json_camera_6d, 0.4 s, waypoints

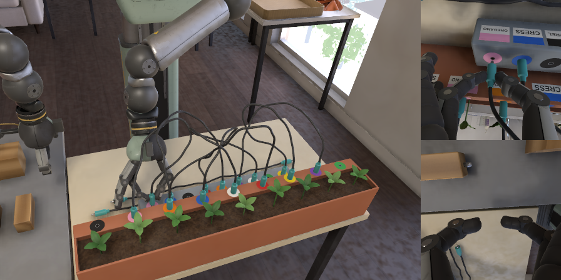R -418 62 857, -9 77 64, -36 -62 70, 24, tips 0 -21 129, 23 103 129, 0 20 131, -23 103 129. L -140 130 792, 8 99 13, 94 -12 31, 7, tips 0 13 144, 23 -79 145, 0 -11 145, -23 -79 145. Base. Camera 711, 7 -76 -64
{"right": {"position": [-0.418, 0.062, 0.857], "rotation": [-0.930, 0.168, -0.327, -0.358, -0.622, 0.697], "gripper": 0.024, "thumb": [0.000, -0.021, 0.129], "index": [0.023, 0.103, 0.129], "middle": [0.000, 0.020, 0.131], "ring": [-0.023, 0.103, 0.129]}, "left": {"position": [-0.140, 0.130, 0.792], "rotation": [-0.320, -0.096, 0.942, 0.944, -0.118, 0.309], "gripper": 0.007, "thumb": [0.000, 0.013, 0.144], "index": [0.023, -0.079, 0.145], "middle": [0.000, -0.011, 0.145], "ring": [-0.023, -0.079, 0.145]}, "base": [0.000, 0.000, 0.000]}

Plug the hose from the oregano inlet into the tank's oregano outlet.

{"right": {"position": [-0.418, 0.062, 0.858], "rotation": [-0.928, 0.174, -0.331, -0.365, -0.615, 0.699], "gripper": 0.024, "thumb": [0.000, -0.021, 0.129], "index": [0.023, 0.103, 0.129], "middle": [0.000, 0.020, 0.131], "ring": [-0.023, 0.103, 0.129]}, "left": {"position": [-0.141, 0.135, 0.799], "rotation": [-0.321, -0.095, 0.942, 0.944, -0.116, 0.310], "gripper": 0.000, "thumb": [0.000, -0.013, 0.129], "index": [0.023, -0.079, 0.145], "middle": [0.000, 0.029, 0.118], "ring": [-0.023, -0.079, 0.145]}, "base": [0.000, 0.000, 0.000]}
